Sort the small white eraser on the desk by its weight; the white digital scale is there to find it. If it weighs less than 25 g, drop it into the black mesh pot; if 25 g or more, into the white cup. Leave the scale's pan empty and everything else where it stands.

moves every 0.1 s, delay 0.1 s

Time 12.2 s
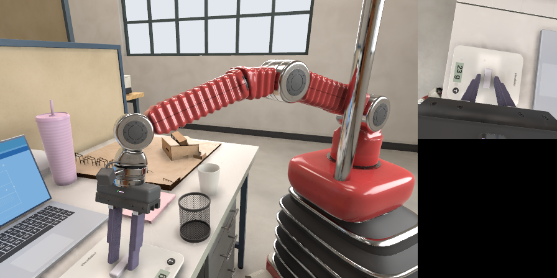C518 R455605354491596474406500535040

hold
hold
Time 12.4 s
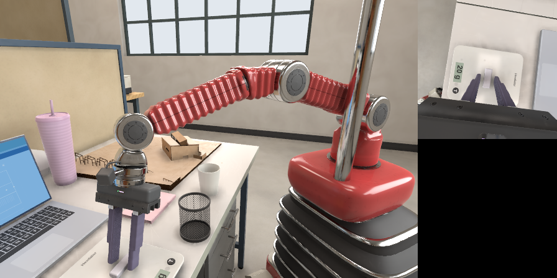C518 R455605355491596474406500535040

hold
hold
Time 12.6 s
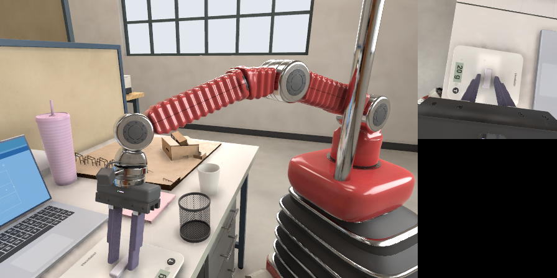C518 R455605355491596474406500535040

hold
hold
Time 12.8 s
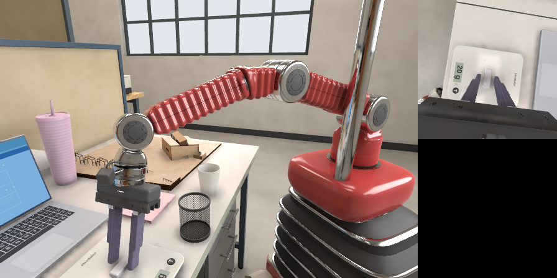C518 R455605355491596474406500535040

hold
R500499500500500500460
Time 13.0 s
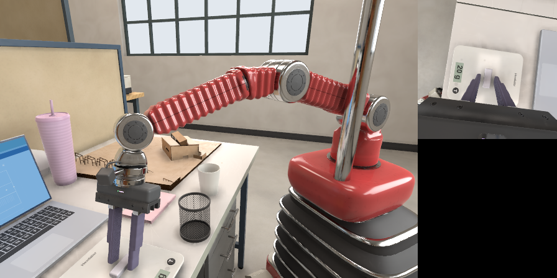C518 R455605355491596474406500535040

R500500500
hold
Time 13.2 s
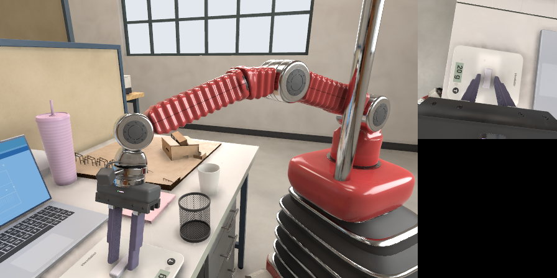C518 R455605355491596474406500535040

hold
hold
